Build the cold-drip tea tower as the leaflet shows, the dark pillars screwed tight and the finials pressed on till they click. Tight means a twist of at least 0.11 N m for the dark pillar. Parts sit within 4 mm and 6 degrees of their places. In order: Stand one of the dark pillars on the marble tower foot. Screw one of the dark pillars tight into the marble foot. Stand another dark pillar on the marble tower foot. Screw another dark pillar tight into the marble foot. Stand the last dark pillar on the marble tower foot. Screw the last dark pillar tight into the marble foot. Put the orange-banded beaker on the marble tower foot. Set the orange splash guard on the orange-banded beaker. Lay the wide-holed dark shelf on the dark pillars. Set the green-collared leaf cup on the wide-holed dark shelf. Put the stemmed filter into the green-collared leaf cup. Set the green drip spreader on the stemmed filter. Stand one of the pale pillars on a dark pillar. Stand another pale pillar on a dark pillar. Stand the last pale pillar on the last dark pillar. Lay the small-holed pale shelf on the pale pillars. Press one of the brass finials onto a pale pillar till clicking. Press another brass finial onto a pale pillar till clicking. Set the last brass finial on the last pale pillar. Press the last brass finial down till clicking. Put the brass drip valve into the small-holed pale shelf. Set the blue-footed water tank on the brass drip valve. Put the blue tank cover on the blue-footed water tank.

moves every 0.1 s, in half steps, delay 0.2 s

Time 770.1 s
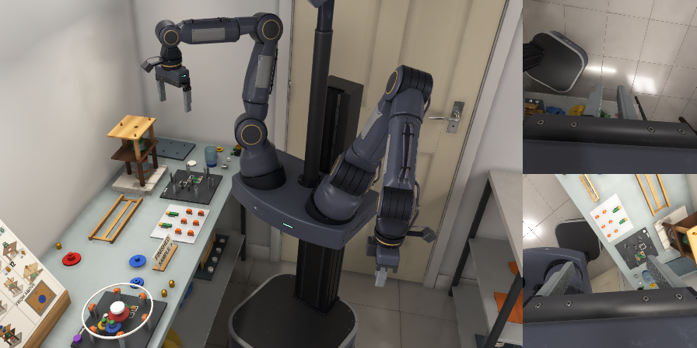C534 R432665591500600500421500562110e505610624 L579711451500600500486500401022e592612515

B503496537
B502498524
hold
hold
hold
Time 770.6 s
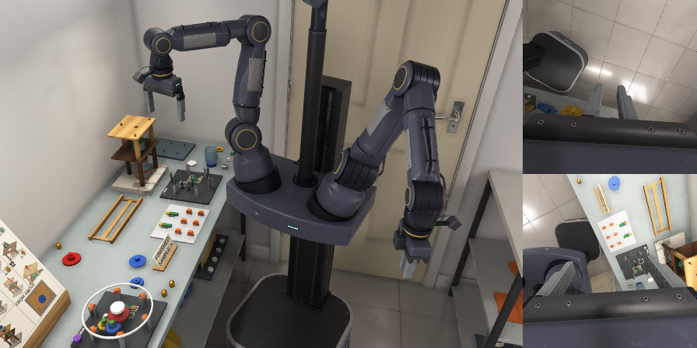C534 R429665575500600500413500550110e495610617 L594711457500600500500500400022e599612524

hold
hold
R487512500499504502500
R471530496497508501460
R450552492495512502460
R433568490493516505460
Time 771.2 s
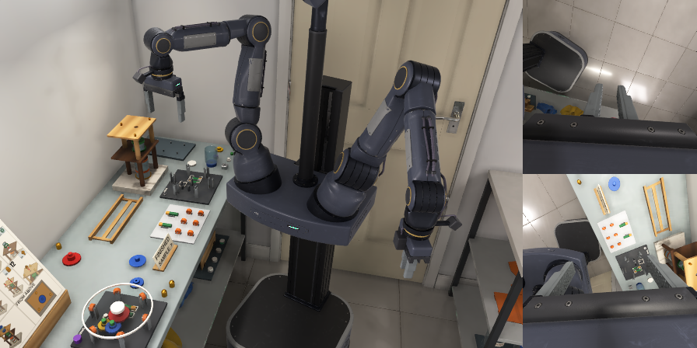C534 R428666576500600500414500551110e495610617 L594711457500600500500500400022e599612524

R423580488492520507500
R419582488492522507460
R419580488492520507460
R419580488494520508460
R417582487494522508464
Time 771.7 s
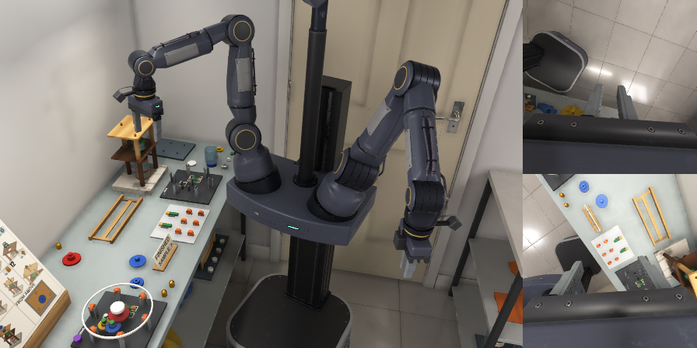C534 R413682573497600495422500562083e480609612 L594711457500600500500500400022e599612524

R417582487494522508500
R417582487493520510500
R419582488493520510500
R419580488493520510500
R417582487494522508500
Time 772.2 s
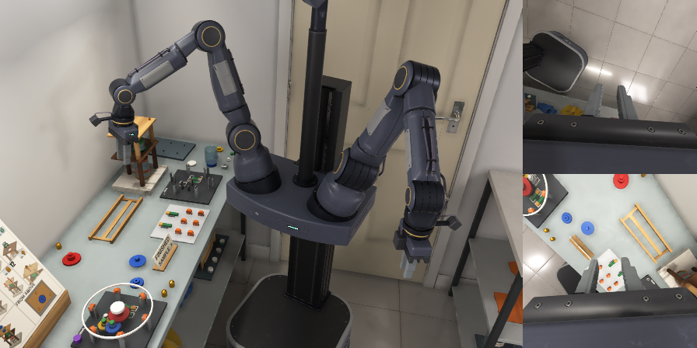C534 R390705569489599490436500577034e458613607 L594711457500600500500500400022e599612524

R418578489495522509500
R419578488495520511500
R418582489495520511500
R419580488495520511500e427564476
R416580488496522512500e429568472
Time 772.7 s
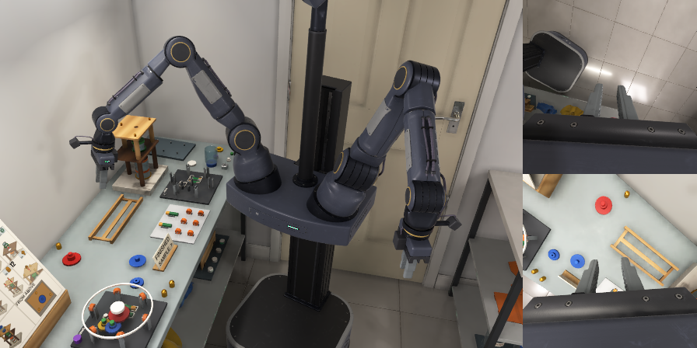C534 R368727565480597488451500587034e437624602 L594711457500600500500500400022e599612524

R416580488496522512500
R419578488497520510500
R419582488497520510500
R419578488496520512500
R420578490496520512500
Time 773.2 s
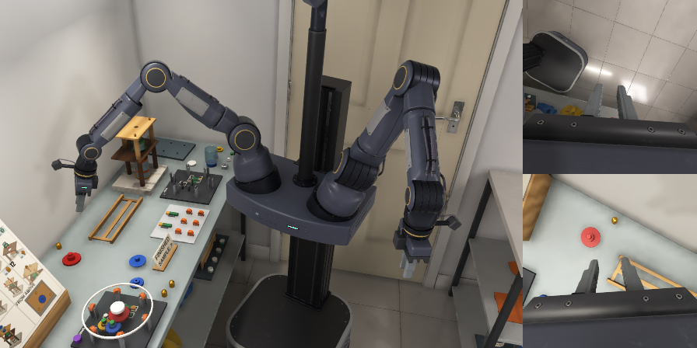C534 R347748562470595490468500595034e419642594 L594711457500600500500500400022e599612524

R424580490497520510500
R436580490500518509500
R456568493499512506500
R477548497500506504500
R491522500
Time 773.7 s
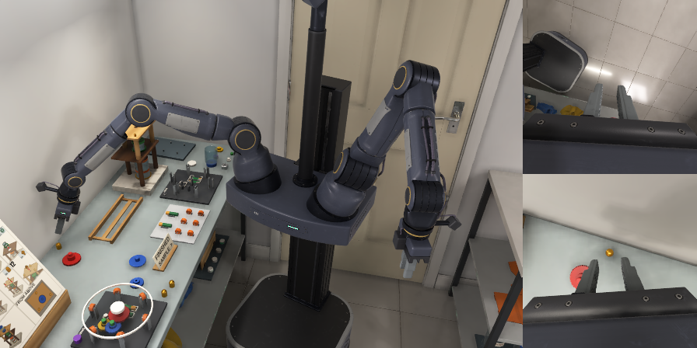C534 R327770559462592494485500599034e407667584 L594711457501600500500500400022e599612524

hold
R500496500499500502500
R502498501
hold
hold
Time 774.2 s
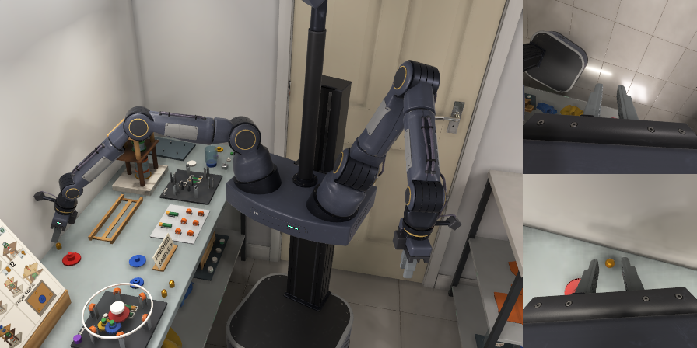C534 R324777559460591495488500599034e406675582 L594711457501600500500500400022e599612524

hold
R503496499
R504496497
hold
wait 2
R503506504
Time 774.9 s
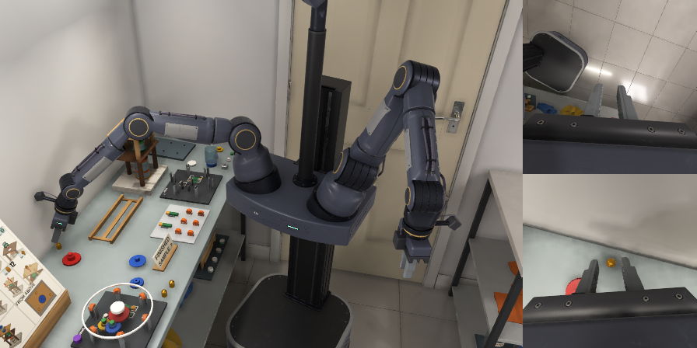C534 R324777558460591495488500599034e406674581 L594711457501600500500500400022e599612524

R503518504
R503534504
R502544501
R502540501
R502526501
R502510501
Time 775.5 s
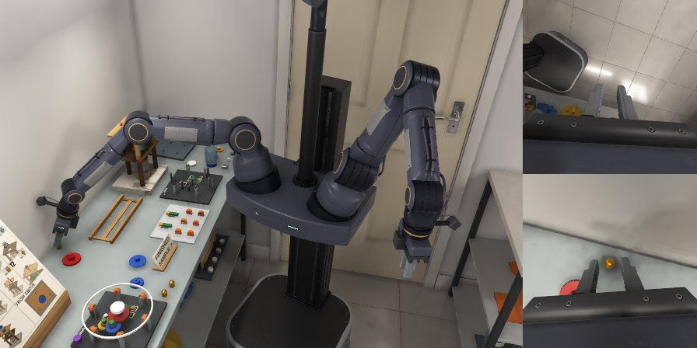C534 R324783559460591495488500599034e405679581 L594711457501600500500500400022e599612524

R502502501
hold
R502498501500500500466
hold
hold
hold
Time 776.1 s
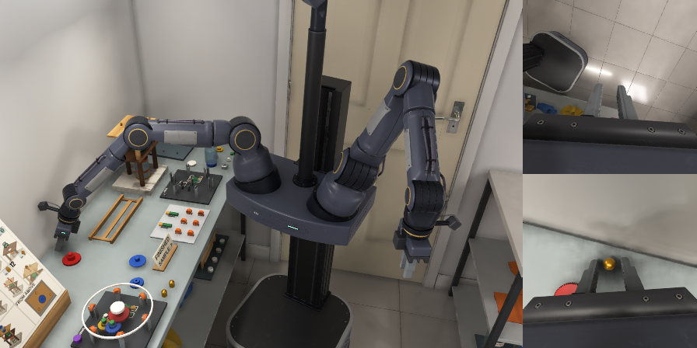C534 R324787559460591495488500599034e405683580 L594711457501600500500500400022e599612524

hold
hold
hold
hold
R502482501
R501462503
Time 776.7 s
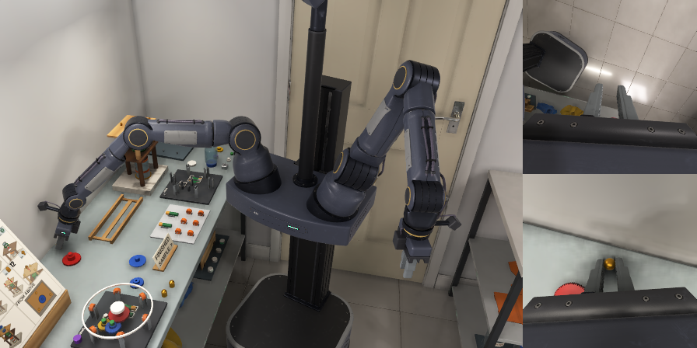C534 R325787559460591495488500599017e405683580 L594711457501600500500500400022e599612524

R504432506
R507412513500502500500
R510396523500506500500
R516400535500508500500
R517398542500510500500
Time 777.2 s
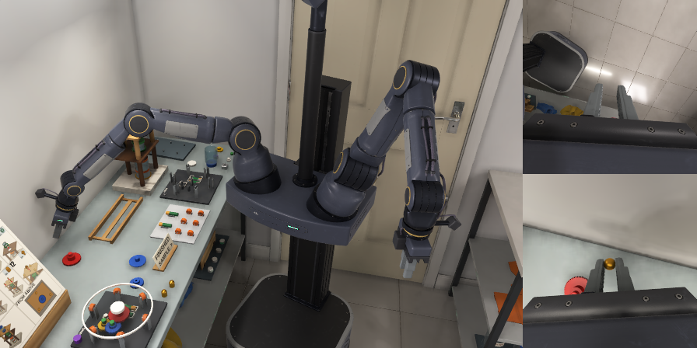C534 R325773560459591495489500599017e406672582 L594711457501600500500500400022e599612524

R519400546500510500500
R517400545500510500500
R517404545500510500500e535434533
R517404545501510498500
R519402546501510498500
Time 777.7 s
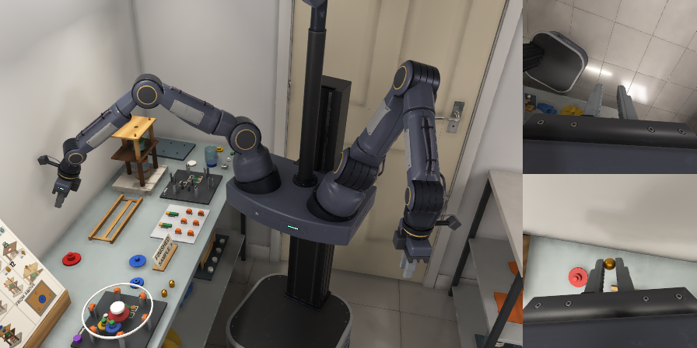C534 R329747571459591499498500600017e414650588 L594711457501600500500500400022e599612524

R521402542498510499500
R519402546500510500500
R518406543500508500500
R517412540500508500500
R513430531500508500500
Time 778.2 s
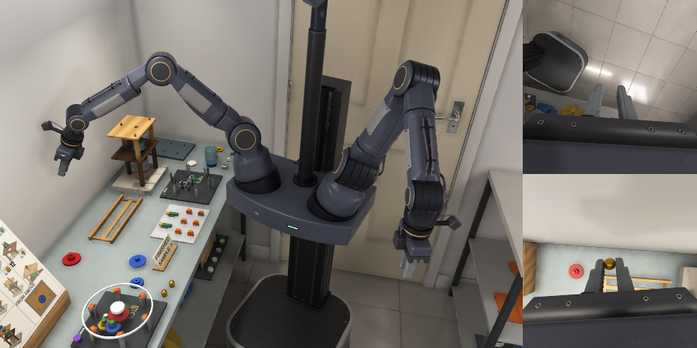C534 R334722583459591503506500600017e425634596 L594711457501600500500500400022e599612524

R509452522
R505476512
hold
hold
hold
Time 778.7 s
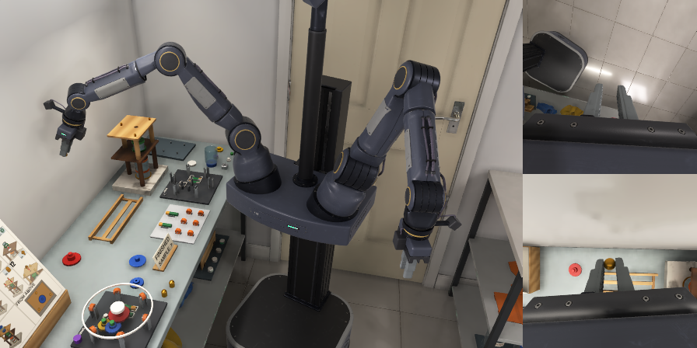C534 R336708589460591504511500599017e432627599 L594711457501600500500500400022e599612524

hold
B500500499
B497500491
B493501476
B488502459
B484503444
B482504434
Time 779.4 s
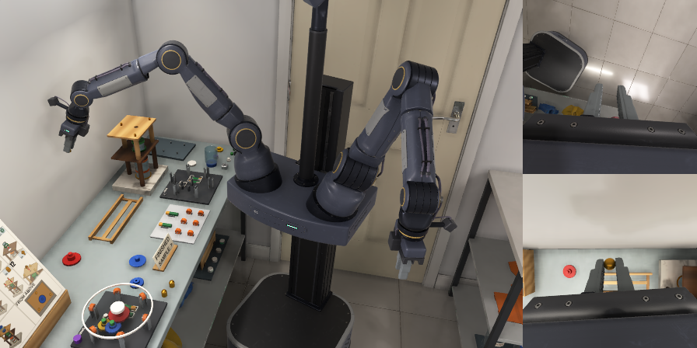C534 R338709599460591506515500599017e434627603 L589711456501600500496500400022e598612523

B481505431
B481504433
B483503441
B487502452
B491502466
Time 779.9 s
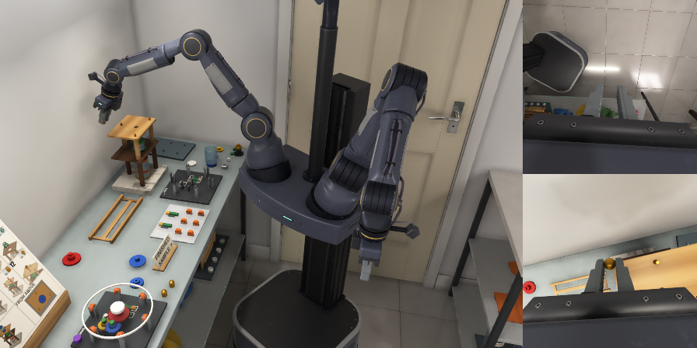C534 R355708653462591515538500593017e448627633 L566711455501600500472500404022e590612518

B496501484
hold
hold
hold
hold
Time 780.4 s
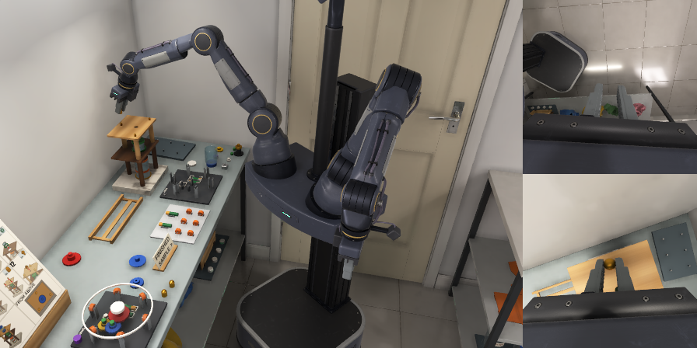C534 R363708669463591518545500589017e456627645 L557711455501600500465500406022e586612516

hold
hold
hold
R501504498
R501510498
R502518496
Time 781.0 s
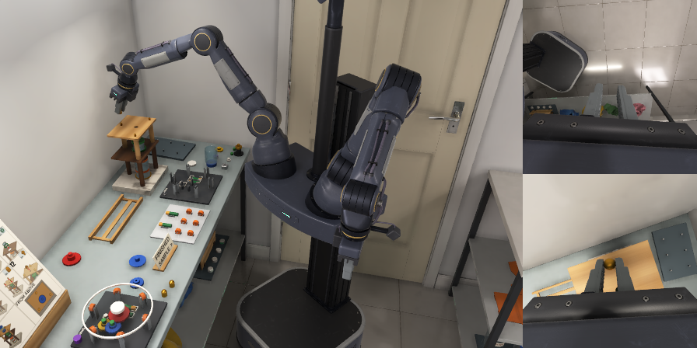C534 R363709669464591518545500589017e456627645 L557711455501600500465500406022e586612516

R502518496
hold
R502502501
hold
hold
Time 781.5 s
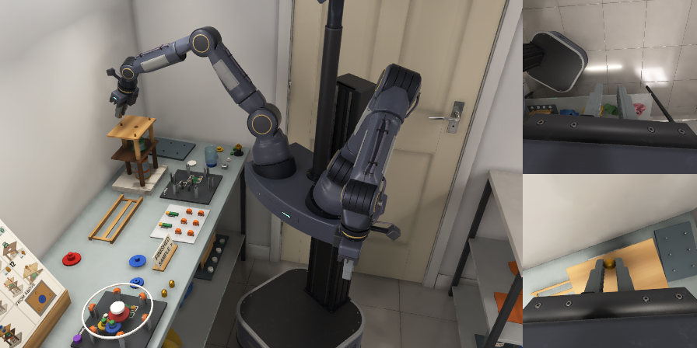C534 R362712668464591518545500589017e455628645 L557711455501600500465500406022e586612516

hold
hold
hold
R504496502
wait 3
R503508499
R503518499
R503528499
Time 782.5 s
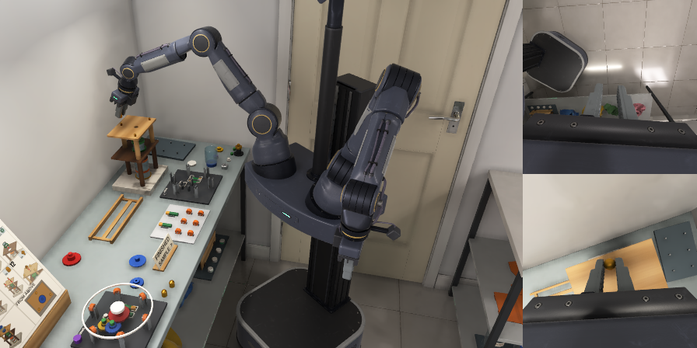C534 R362712669464591518545500589017e455628645 L557711455501600500465500406022e586612516

R504528502
R504524502
R502516501
R503512499
R503510499
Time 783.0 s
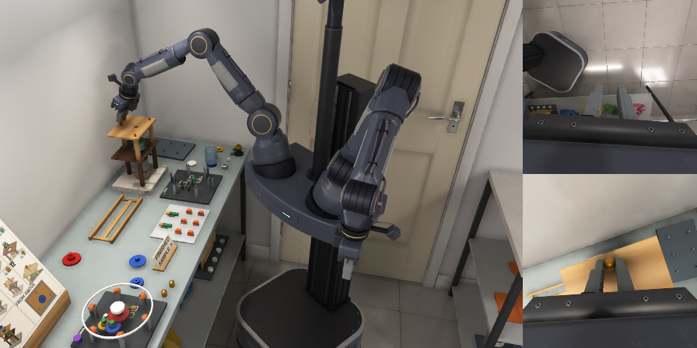C534 R363719669464591518545500589017e453630645 L557711455501600500465500406022e586612516

hold
hold
hold
R502506501
R502510501
R501512503
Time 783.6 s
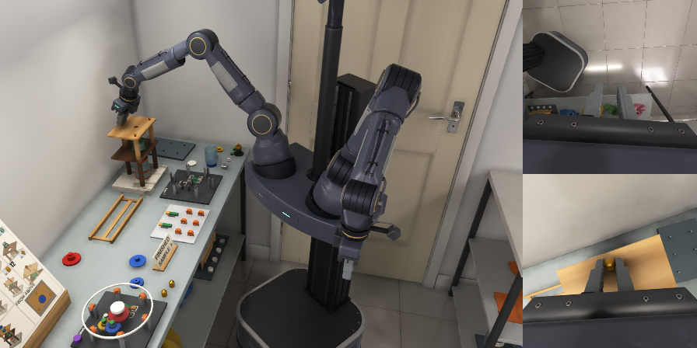C534 R363721668463591518545500589017e452631645 L557711455501600500465500406022e586612516

R501516503
R501520503
R500520500
R502522501
R502520501
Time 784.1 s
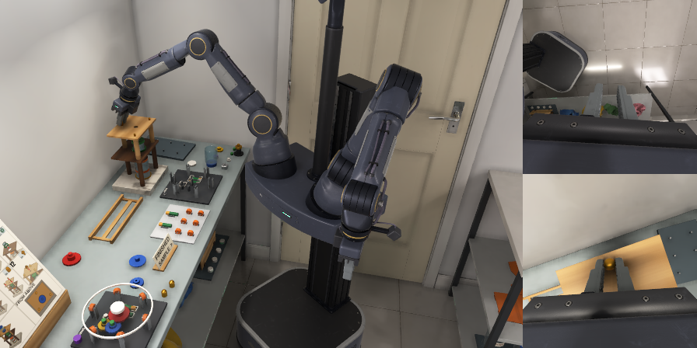C534 R362721669462591519545500589017e452631645 L558711455500600500465500406022e586612516

R504514500
R504508500
R504502500
R504498500
R504494500
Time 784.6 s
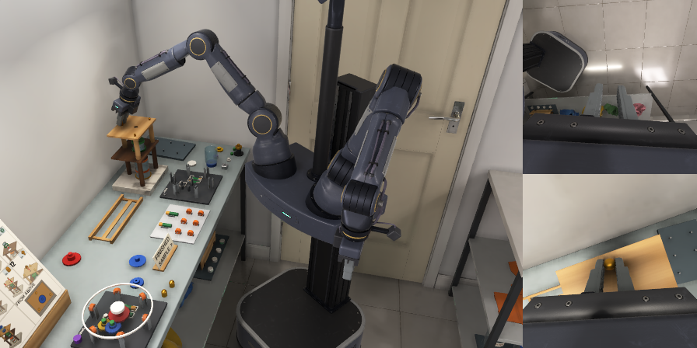C534 R362721669463591519545500589017e452631645 L558711455501600500465500406022e586612516

R503490499
hold
hold
hold
R504504502
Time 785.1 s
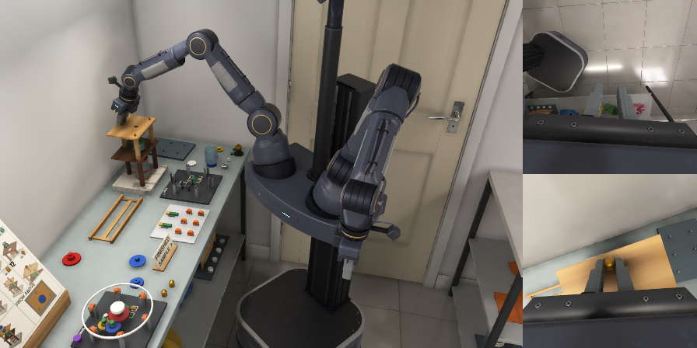C534 R362721668464591518545500589017e452631645 L557711455501600500465500406022e586612516

R504510502500500500510
R503508499
R503506499
hold
R504496502
R504486502
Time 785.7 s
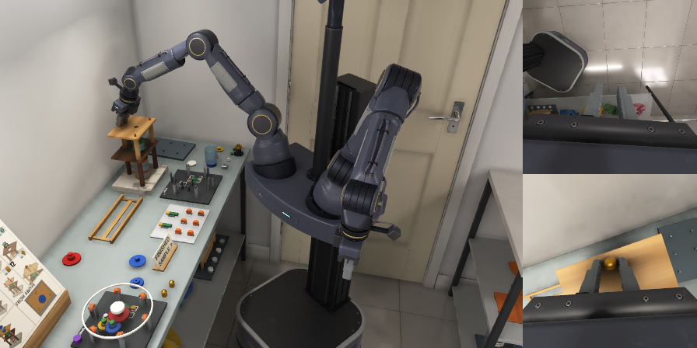C534 R363722668464591518545500589027e452631645 L557711455501600500465500406022e586612516

R503472499
R504450493
R508436484499498497507
R521446459499494497500
R530474432497488496500
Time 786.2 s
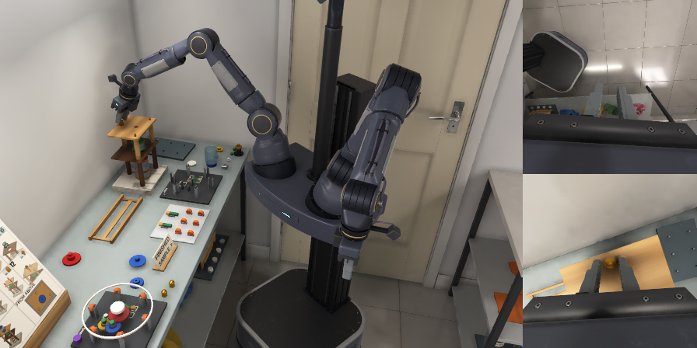C534 R363719668464591518545500589027e454629645 L557711455501600500465500406022e586612516

R542498409496486494500
R547512400497484492500
R549518395497484492500
R548520397497484492500
R548526399497484492500
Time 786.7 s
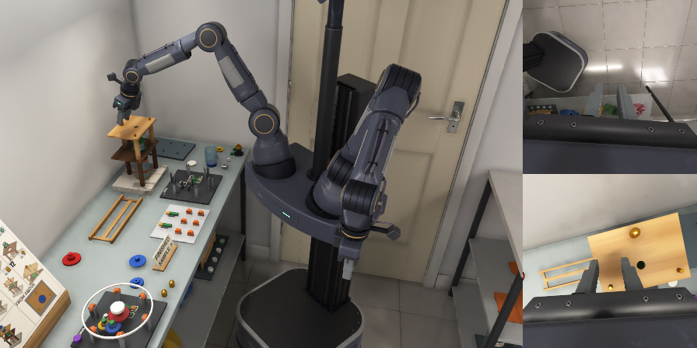C534 R371711650466593513536500593034e461622641 L557711455501600500465500406022e586612516

R547534400497484492500
R544540401497484492500
R546544402497484492500e486506484
R545544404497484492500
R545542404497484492500
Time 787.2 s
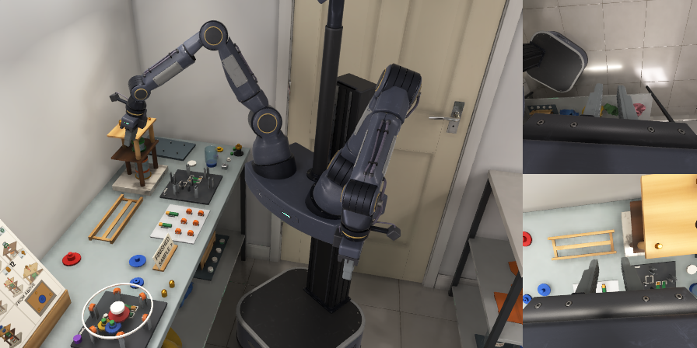C534 R382719623472596507522500598034e462620636 L557711455501600500465500406022e586612516

R546544402499484493500
R545544404499484493500
R544542406499484493500
R547542405497484492500
R547544405499486493500
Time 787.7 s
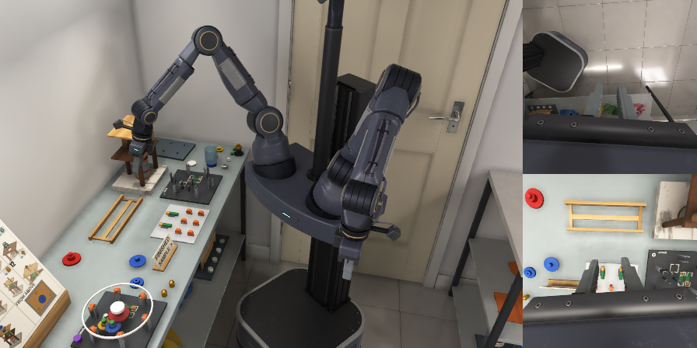C534 R394731597477597502508499600034e457623628 L557711455501600500465500406022e586612516

R545544404499486493500
R544542406499484493500
R545542404500484491500e471534442
R546544402500484491500e471538438
R545544404499484493500e476540434
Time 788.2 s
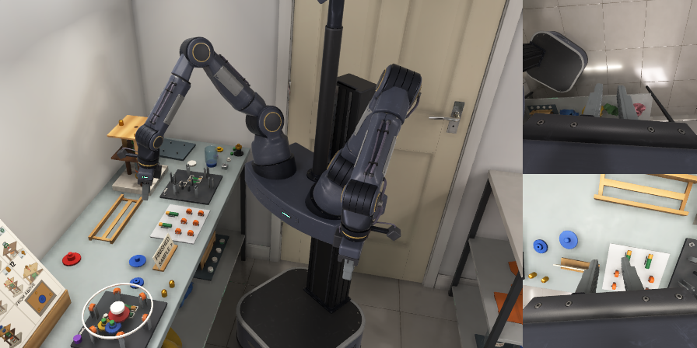C534 R404742574483599500495500600034e450628614 L557711455501600500465500406022e586612516

R547544405499484493500e482542430
R545542408501484494500e486546430
R545542404502484492500
R545544404502484492500
R543544407501486494500
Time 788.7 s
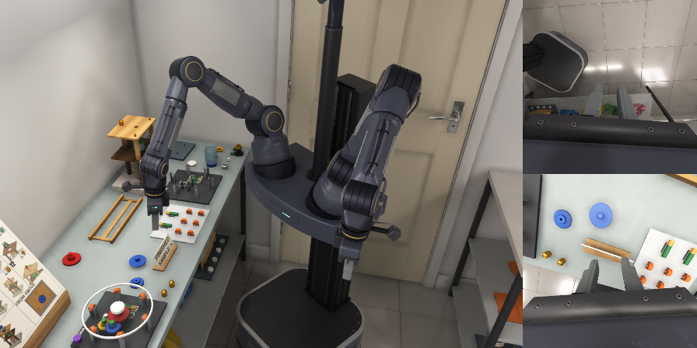C534 R417755547491600499480500598034e444639596 L558711455501600500465500406022e586612516

R543546412501486494500
R539558419501486494500
R533568431500488496500
R524562454499492497500
R513544475499496497500
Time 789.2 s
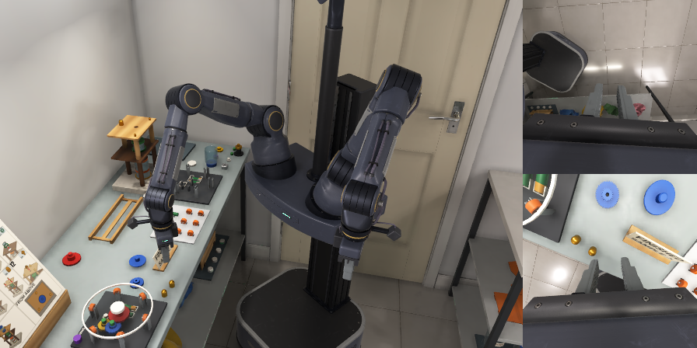C534 R428768522498600500467499594034e444655577 L558711455500600500465500406022e586612516

R505522491
hold
R499498502
hold
hold
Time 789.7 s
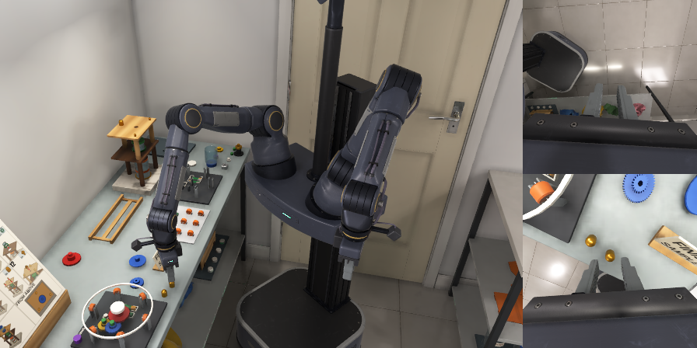C534 R431778515500600500463500593034e444665570 L558711455500600500465500406022e586612516

hold
hold
R498500504
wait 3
R504506502
R505518503499498502500
R505536503
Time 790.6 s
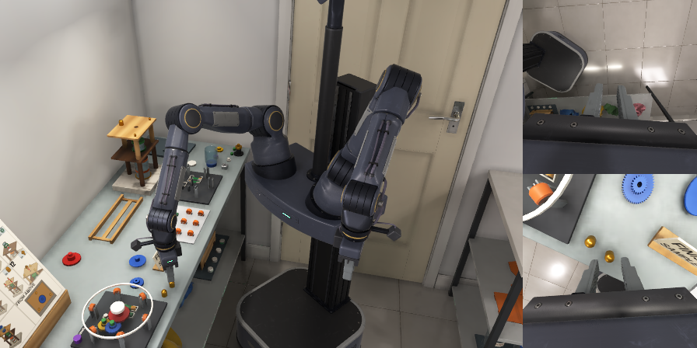C534 R431778515500600500463500593034e444665570 L558711455501600500465500406022e586612516

R503544504
R501540503
R501526503
R501512503
hold
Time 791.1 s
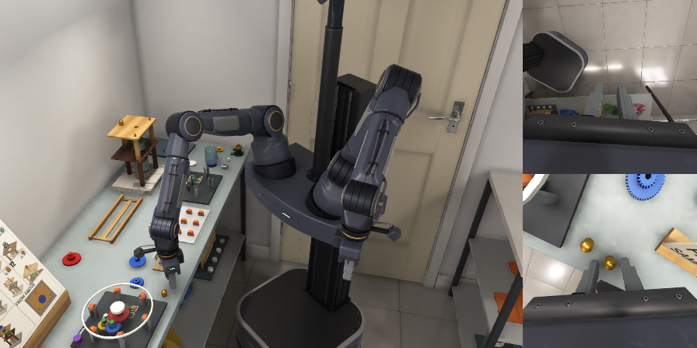C534 R432787515500600500462500593034e444670567 L558711455501600500465500406022e586612516

hold
R501498503500500500466
hold
hold
hold
hold
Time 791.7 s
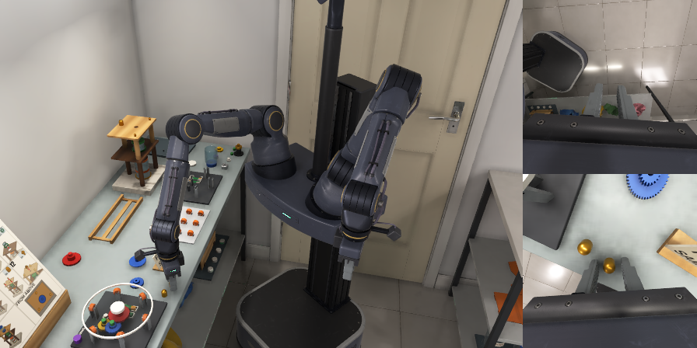C534 R432789516500600500462500593034e444672567 L558711455500600500465500406022e586612516

hold
hold
hold
R499482502e495492509
R499460502e495476513
R498430508e497452523
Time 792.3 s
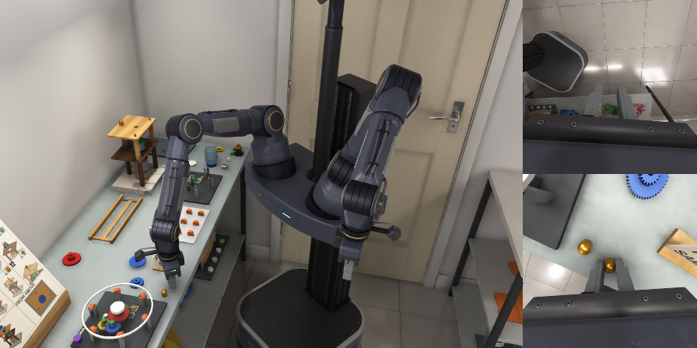C534 R432788516500600500462500593017e444672567 L558711455500600500465500406022e586612516

R495412518
R487406538500502500500
R479414559501504498500
R471430578501506498500
R467442591500508500500
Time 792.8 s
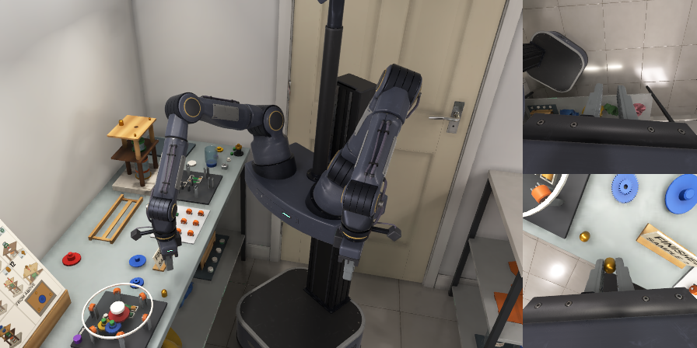C534 R430769521499600500463500593017e444658575 L558711455500600500465500406022e586612516

R467454595500508500500
R464456596500506500500
R463458598501506498500
R463456598502508501500
R465458594502508501500
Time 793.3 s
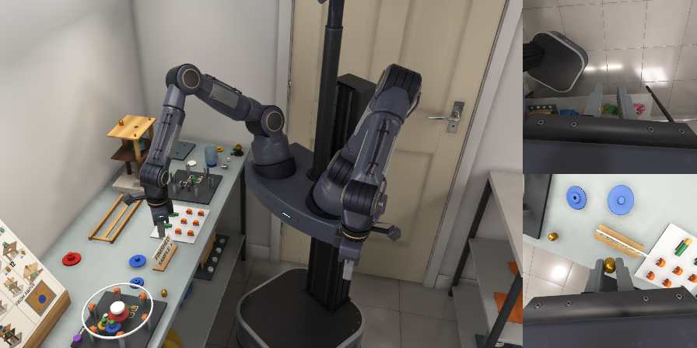C534 R421755544500600499469500595017e442643594 L558711455500600500465500406022e586612516

R466458593500506500500e508472576
R464456596500506500500e511474580
R464458596500506500500
R465458594500508500500
R463458598500508500500
